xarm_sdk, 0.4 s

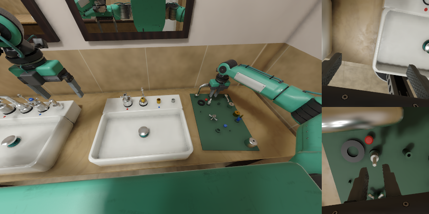R 639 -410 106, 0 0 -100, 0 -100 0, 24. L 446 332 351, 0 1 -100, 0 -100 -1, 110. Base. Camera 131 -6 629, 63 -5 -77, -8 -100 0
right.set_servo_cartesian([638.8, -410.1, 105.9, 179.8, 0.3, 0.1])
right.set_gripper_position(188)
left.set_servo_cartesian([445.9, 331.8, 351.2, -179.7, 0.1, 0.0])
left.set_gripper_position(850)
base.move(0.0, 0.0, 0.0)

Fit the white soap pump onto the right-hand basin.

right.set_servo_cartesian([638.7, -411.2, 94.8, 179.7, 0.2, 0.1])
left.set_servo_cartesian([445.9, 332.1, 351.0, -179.7, 0.1, 0.0])
base.move(0.1, 0.1, 0.0)
